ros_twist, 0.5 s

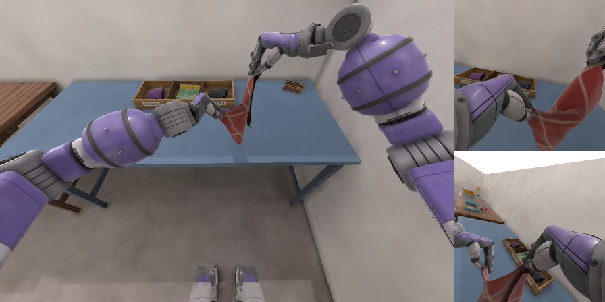R 576 -79 376, 17 44 -88, 65 62 43, 0, tips 12 42 125, 22 48 125, 4 51 127, -12 47 122. L 549 24 247, 32 -65 -69, -93 -35 -11, 0, tips 13 -40 125, 18 -50 126, 4 -49 126, -13 -47 121. Base. Head 0 54. Camera 122 0 600, 59 0 -81, 0 -100 0

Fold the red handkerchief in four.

right_twist: {linear: {x: -0.021, y: -0.013, z: -0.029}, angular: {x: 0.00, y: 0.10, z: -0.35}}
right_gripper: {position: 0.000}
right_thumb: {thumb_x: 0.000, thumb_y: 0.000, thumb_z: 0.000}
right_index: {index_x: 0.000, index_y: 0.000, index_z: 0.000}
right_middle: {middle_x: 0.000, middle_y: 0.000, middle_z: 0.000}
right_ring: {ring_x: 0.000, ring_y: 0.000, ring_z: 0.000}
left_twist: {linear: {x: -0.011, y: 0.047, z: 0.025}, angular: {x: 0.43, y: 0.03, z: -0.18}}
left_gripper: {position: 0.000}
left_thumb: {thumb_x: 0.000, thumb_y: 0.000, thumb_z: 0.000}
left_index: {index_x: 0.000, index_y: 0.000, index_z: 0.000}
left_middle: {middle_x: 0.000, middle_y: 0.000, middle_z: 0.000}
left_ring: {ring_x: 0.000, ring_y: 0.000, ring_z: 0.000}
cmd_vel: {linear: {x: 0.000, y: 0.000}, angular: {z: 0.000}}
head: {pan: 0.00, tilt: 0.00}
